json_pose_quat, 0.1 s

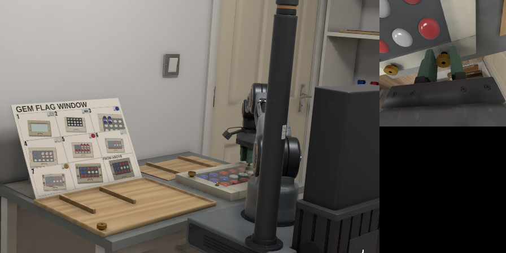R 518 -420 59, 0 0 -100, 99 -11 0, 25. Base. Camera -876 1196 561, 72 -67 -18, -67 -74 7
{"arm": {"position": [0.518, -0.420, 0.059], "rotation": [0.000, 0.744, 0.669, 0.001], "gripper": 0.025}, "base": [0.000, 0.000, 0.000]}

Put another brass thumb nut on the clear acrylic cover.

{"arm": {"position": [0.518, -0.420, 0.058], "gripper": 0.021}}
